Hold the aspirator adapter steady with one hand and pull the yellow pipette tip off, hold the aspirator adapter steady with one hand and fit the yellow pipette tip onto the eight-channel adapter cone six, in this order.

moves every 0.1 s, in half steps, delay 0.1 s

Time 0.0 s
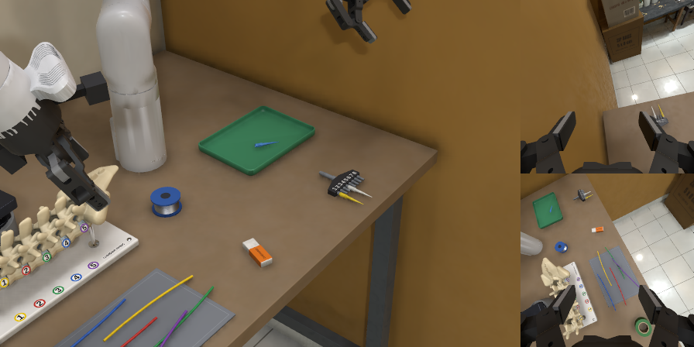C535 R443636439538587531544512411085e342533421 L551640554561570463429528435085e446534561

hold
L491516495500498504500
L479540484499496511500
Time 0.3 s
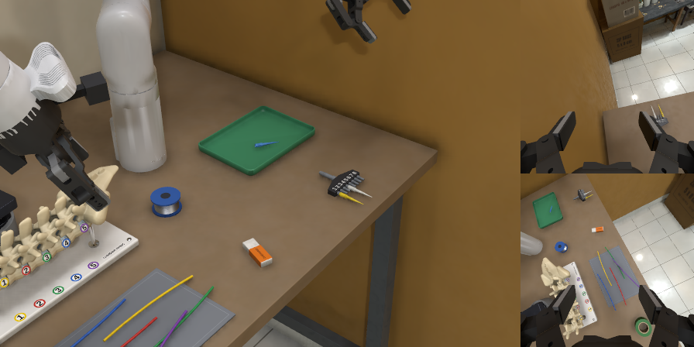C535 R443636439538587531544512411085e342533421 L550641554561570463429527435085e446534561

L465564472498492517500
L458578468498490520500
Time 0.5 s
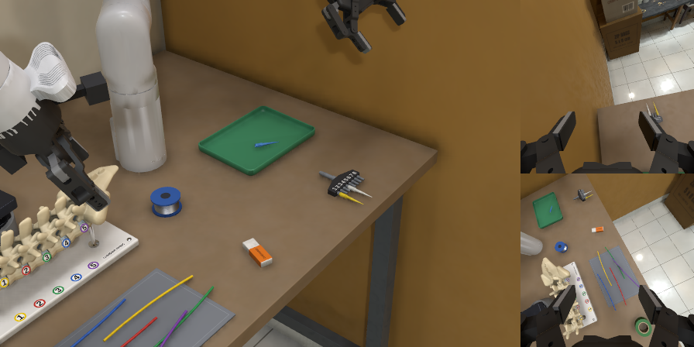C535 R443636439538587531544512411085e342533421 L547648551557574464430522432085e448534561

L451588464497490521500
L451588464497490521500
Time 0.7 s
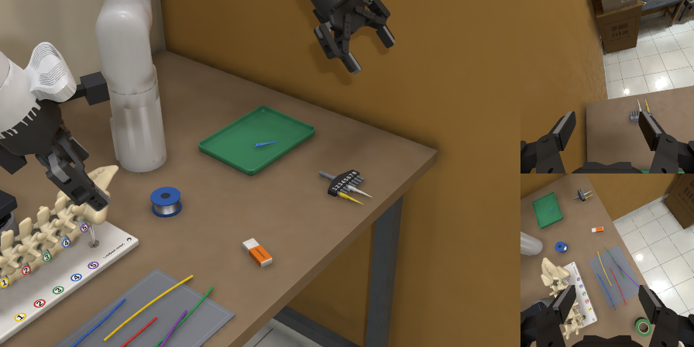C535 R443636439538587531544512411085e342533421 L541658547552578465431515429085e452535560

L454588468499490522500
L460586469498492520500
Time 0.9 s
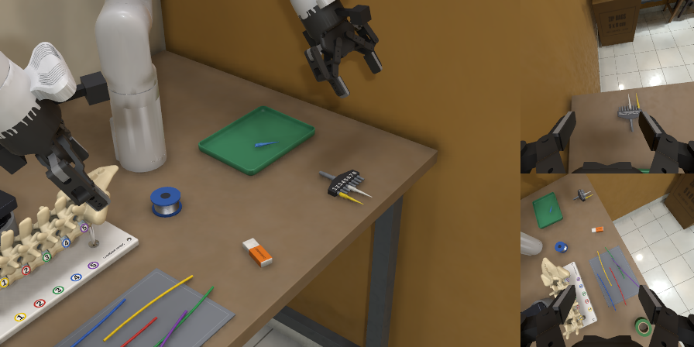C535 R443636439538587531544512411085e342533421 L536668543547582467433509427085e458536559

L467578473499494515500
L477568479498494512500
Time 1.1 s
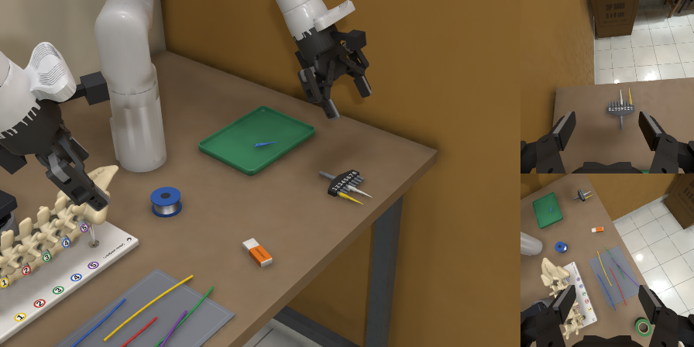C535 R443636439538587531544512411085e342533421 L532677540542585467434504425085e466538558

L484560484500496509500e570526472
L487558486501498507500e572532455
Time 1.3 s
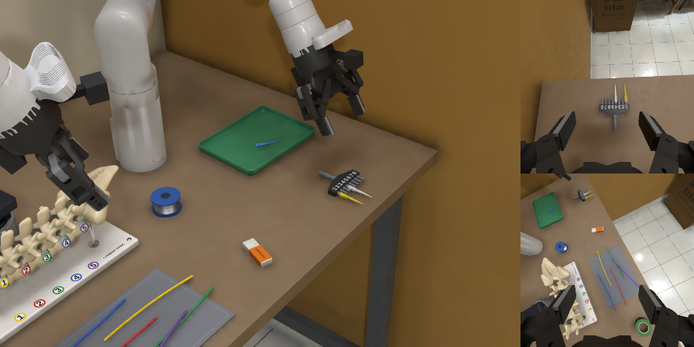C535 R443636439538587531544512411085e342533421 L531684538540586468435501424085e474541556

L497560489500498504500e580540450
L506558494
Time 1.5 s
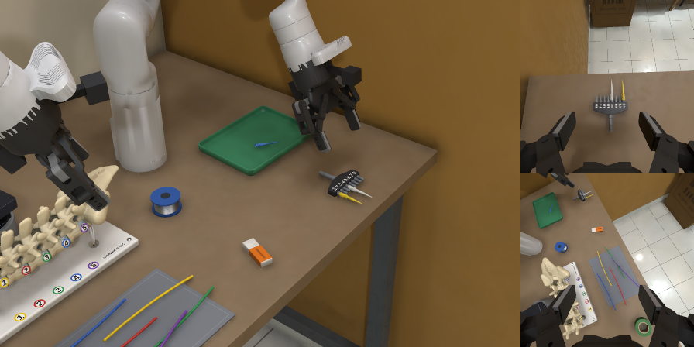C535 R443636439538587531544512411085e342533421 L530690537538587468436500424085e482545550

L504536497
hold
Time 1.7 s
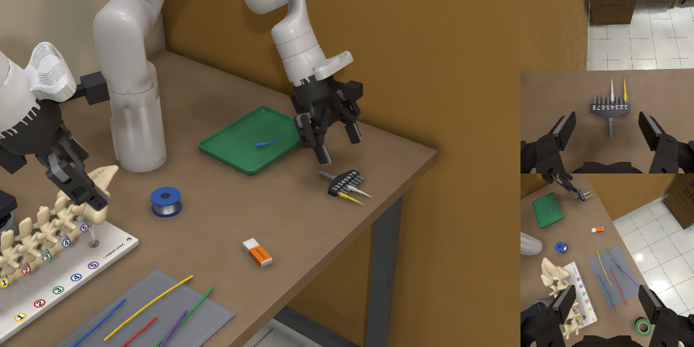C535 R443636439538587531544512411085e342533421 L530695537538587468436500423085e489549548

L500498500
hold
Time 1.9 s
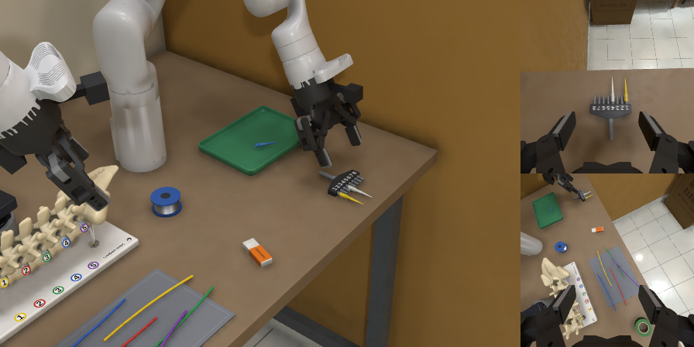C535 R443636439538587531544512411085e342533421 L530695537538587468436500423085e489549547

hold
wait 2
L501522494
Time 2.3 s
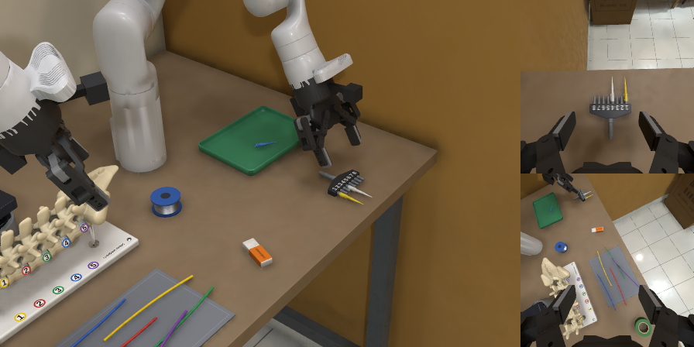C535 R443636439538587531544512411085e342533421 L530695537538587468436500423085e489549548

L502542488
L502548488
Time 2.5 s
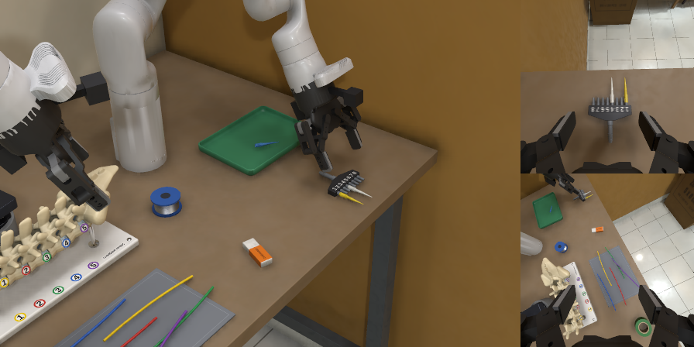C535 R443636439538587531544512411085e342533421 L530700535538587468436500423085e495553544

L505542491
L504534493
